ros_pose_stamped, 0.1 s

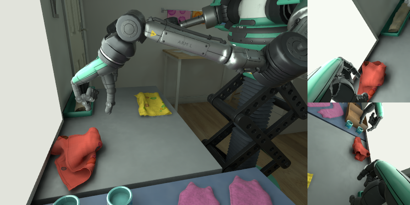R 629 -60 871, 0 -1 -100, 40 92 -1, 24, tips 15 19 124, 15 75 125, 7 43 74, -10 41 66, -22 39 60. L 675 238 889, -1 0 -100, -88 48 1, 25, tips 16 -19 124, 15 -74 125, 6 -43 74, -10 -40 66, -21 -39 60. Base. Camera 641 691 1089, -22 -89 -39, -97 23 2
right_pose: {position: {x: 0.6292, y: -0.0596, z: 0.8712}, orientation: {x: 0.202, y: 0.979, z: -0.003, w: 0.001}}
right_gripper: {position: 0.0244}
right_thumb: {thumb_x: 0.0151, thumb_y: 0.0195, thumb_z: 0.1240}
right_index: {index_x: 0.0152, index_y: 0.0747, index_z: 0.1251}
right_middle: {middle_x: 0.0066, middle_y: 0.0430, middle_z: 0.0744}
right_ring: {ring_x: -0.0101, ring_y: 0.0406, ring_z: 0.0659}
right_little: {little_x: -0.0216, little_y: 0.0390, little_z: 0.0598}
left_pose: {position: {x: 0.6746, y: 0.2376, z: 0.8888}, orientation: {x: 0.511, y: -0.859, z: -0.002, w: 0.002}}
left_gripper: {position: 0.0251}
left_thumb: {thumb_x: 0.0155, thumb_y: -0.0188, thumb_z: 0.1243}
left_index: {index_x: 0.0152, index_y: -0.0744, index_z: 0.1253}
left_middle: {middle_x: 0.0062, middle_y: -0.0435, middle_z: 0.0745}
left_ring: {ring_x: -0.0099, ring_y: -0.0405, ring_z: 0.0658}
left_little: {little_x: -0.0209, little_y: -0.0388, little_z: 0.0596}
base: {forward: 0.0000, left: 0.0000, turn_left: 0.000}

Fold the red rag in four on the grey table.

right_pose: {position: {x: 0.6290, y: -0.0602, z: 0.8713}, orientation: {x: 0.202, y: 0.979, z: -0.003, w: 0.001}}
right_thumb: {thumb_x: 0.0151, thumb_y: 0.0187, thumb_z: 0.1242}
right_middle: {middle_x: 0.0065, middle_y: 0.0430, middle_z: 0.0745}
right_ring: {ring_x: -0.0102, ring_y: 0.0409, ring_z: 0.0660}
right_little: {little_x: -0.0212, little_y: 0.0392, little_z: 0.0604}
left_pose: {position: {x: 0.6745, y: 0.2368, z: 0.8892}, orientation: {x: 0.511, y: -0.859, z: -0.003, w: 0.002}}
left_gripper: {position: 0.0249}
left_thumb: {thumb_x: 0.0154, thumb_y: -0.0191, thumb_z: 0.1238}
left_index: {index_x: 0.0151, index_y: -0.0741, index_z: 0.1247}
left_middle: {middle_x: 0.0058, middle_y: -0.0435, middle_z: 0.0749}
left_ring: {ring_x: -0.0099, ring_y: -0.0407, ring_z: 0.0658}
left_little: {little_x: -0.0211, little_y: -0.0388, little_z: 0.0590}
base: {forward: 0.0281, left: 0.0245, turn_left: 0.002}
